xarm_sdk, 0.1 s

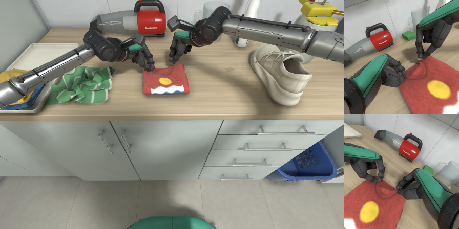R 655 -7 937, 4 30 -95, 96 26 12, 0, tips 16 43 124, 24 52 126, 6 50 125, -10 41 62, -22 40 56. L 645 83 908, 10 -39 -91, -98 14 -17, 0, tips 17 -42 123, 23 -51 124, 7 -53 125, -10 -43 56, -22 -41 51. Base. Head 0 46. Camera 131 0 1293, 60 0 -80, 0 -100 0
right.set_servo_cartesian([654.7, -7.2, 936.6, 172.8, -16.2, 107.3])
right.set_gripper_position(0)
right.move_thumb(15.9, 42.8, 124.4)
right.move_index(24.1, 51.7, 125.8)
right.move_middle(5.9, 49.9, 125.3)
right.move_ring(-9.8, 40.6, 62.1)
right.move_little(-21.5, 40.2, 56.2)
left.set_servo_cartesian([645.4, 82.9, 907.9, -169.7, -21.6, -101.7])
left.set_gripper_position(0)
left.move_thumb(17.2, -42.2, 122.6)
left.move_index(22.7, -50.6, 123.8)
left.move_middle(6.8, -53.2, 125.1)
left.move_ring(-10.0, -42.6, 56.1)
left.move_little(-21.8, -41.5, 51.2)
base.move(0.0, 0.0, 0.0)
head.move(0.1, 45.9)

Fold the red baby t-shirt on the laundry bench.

right.set_servo_cartesian([655.0, -7.5, 936.5, 172.8, -16.3, 107.3])
right.move_thumb(15.1, 45.9, 123.4)
right.move_index(22.7, 49.2, 124.9)
right.move_middle(6.5, 48.9, 124.4)
right.move_ring(-9.8, 40.6, 62.0)
right.move_little(-21.3, 40.2, 56.1)
left.set_servo_cartesian([650.1, 82.0, 909.4, -171.8, -21.9, -101.6])
left.set_gripper_position(66)
left.move_thumb(15.3, -31.2, 123.6)
left.move_index(23.7, -62.6, 124.8)
left.move_middle(6.8, -63.2, 125.1)
left.move_ring(-10.0, -40.8, 61.8)
left.move_little(-20.8, -39.5, 58.2)
